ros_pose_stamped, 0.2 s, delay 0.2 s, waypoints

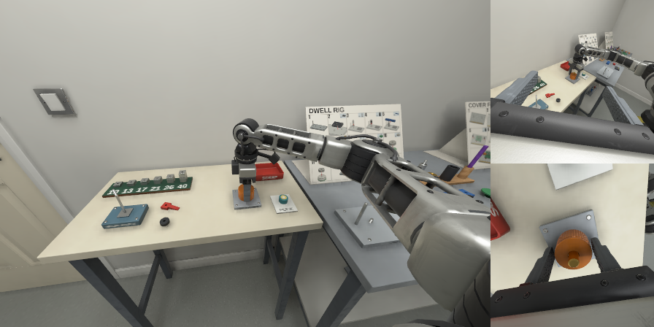R 503 -237 37, 0 1 -100, -92 38 1, 62. L 431 265 355, 25 -95 -19, -97 -25 -1, 110. Base. Head -27 31. Camera 121 -41 399, 77 -39 -51, -45 -89 0
right_pose: {position: {x: 0.5034, y: -0.2365, z: 0.0374}, orientation: {x: -0.555, y: 0.832, z: 0.004, w: 0.001}}
right_gripper: {position: 0.0618}
left_pose: {position: {x: 0.4310, y: 0.2651, z: 0.3553}, orientation: {x: 0.609, y: -0.473, z: 0.506, w: 0.387}}
left_gripper: {position: 0.1100}
base: {forward: 0.0000, left: 0.0000, turn_left: 0.000}
head: {pan: -0.467, tilt: 0.534}

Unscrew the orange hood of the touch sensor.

right_pose: {position: {x: 0.5035, y: -0.2359, z: 0.0375}, orientation: {x: -0.557, y: 0.830, z: 0.004, w: 0.001}}
right_gripper: {position: 0.0432}
left_pose: {position: {x: 0.4317, y: 0.2642, z: 0.3547}, orientation: {x: 0.609, y: -0.473, z: 0.506, w: 0.387}}
base: {forward: 0.0005, left: 0.0001, turn_left: 0.001}
head: {pan: -0.465, tilt: 0.534}
